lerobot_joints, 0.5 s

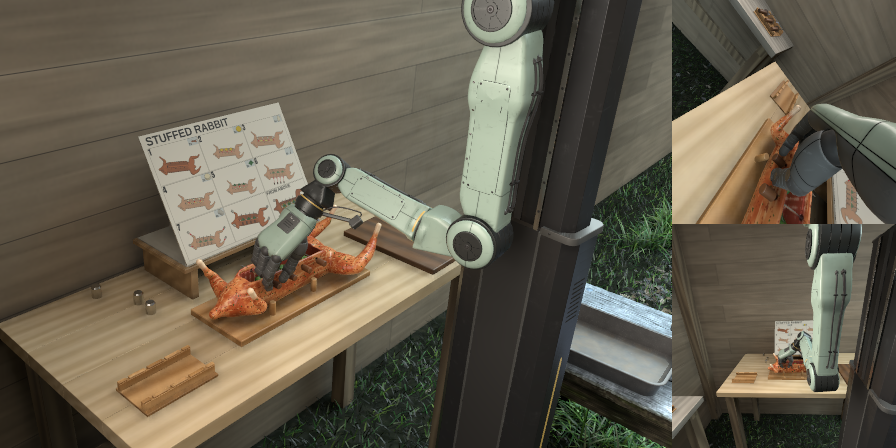R joints 80 -7 109 36 -84 -89, 267 -353 94, 3 -27 -96, 99 10 0, 12, tips 19 33 148, 21 77 151, 8 52 89, -14 48 80. Torso joints 831. Base. Camera 1033 629 839, -62 -65 -44, -74 67 4
{"j1.pos": 79.5, "j2.pos": -7.2, "j3.pos": 109.0, "j4.pos": 36.1, "j5.pos": -84.2, "j6.pos": -88.7, "grip.pos": 11, "thumb_x.pos": 18.9, "thumb_y.pos": 32.9, "thumb_z.pos": 148.4, "index_x.pos": 21.0, "index_y.pos": 76.6, "index_z.pos": 150.5, "middle_x.pos": 8.0, "middle_y.pos": 52.1, "middle_z.pos": 89.0, "ring_x.pos": -13.6, "ring_y.pos": 48.4, "ring_z.pos": 79.6, "t1.pos": 831.2, "forward.pos": 0.0, "left.pos": 0.0, "turn_left.pos": 0.0}

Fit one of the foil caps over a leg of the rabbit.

{"j1.pos": 71.9, "j2.pos": -2.7, "j3.pos": 110.9, "j4.pos": 31.8, "j5.pos": -83.4, "j6.pos": -75.5, "grip.pos": 17, "thumb_x.pos": 19.3, "thumb_y.pos": 29.5, "thumb_z.pos": 148.4, "index_x.pos": 19.9, "index_y.pos": 82.7, "index_z.pos": 149.9, "middle_x.pos": 8.0, "middle_y.pos": 52.3, "middle_z.pos": 89.2, "ring_x.pos": -13.6, "ring_y.pos": 48.0, "ring_z.pos": 79.3, "t1.pos": 831.2, "forward.pos": 0.2, "left.pos": 0.0, "turn_left.pos": 0.0}
